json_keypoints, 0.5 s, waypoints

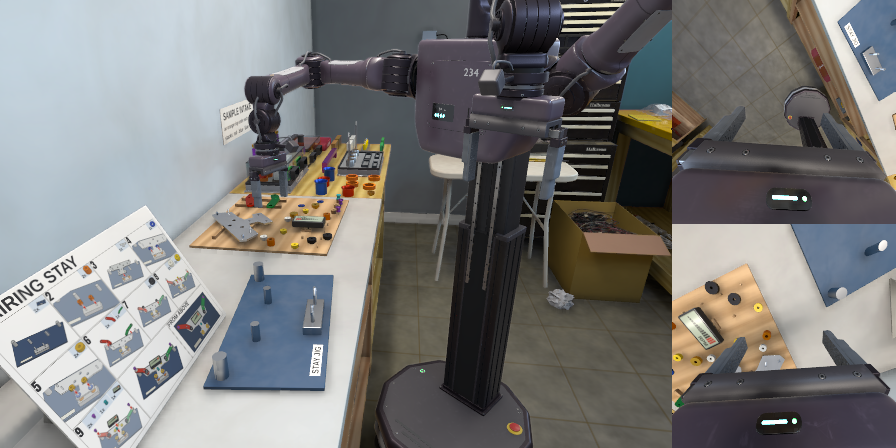R 422 -378 1043, 3 8 -100, 94 34 6, 110. L 460 303 1248, 0 0 -100, 0 -100 0, 110. Base. Camera 1055 595 1441, -61 -69 -39, -74 67 -2
{"right": {"points": [418.1, -387.4, 1163.1, 361.4, -400.6, 1039.6, 483.2, -355.8, 1047.3]}, "left": {"points": [460.3, 302.7, 1367.9, 460.1, 237.6, 1247.9, 460.1, 367.6, 1247.9]}, "base": [0.0, 0.0, 0.000]}

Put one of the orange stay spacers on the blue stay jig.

{"right": {"points": [379.0, -449.5, 1133.2, 331.3, -493.7, 1013.2, 426.1, -404.8, 1013.2]}, "left": {"points": [460.3, 302.8, 1367.8, 460.2, 237.7, 1247.9, 460.2, 367.7, 1247.8]}}
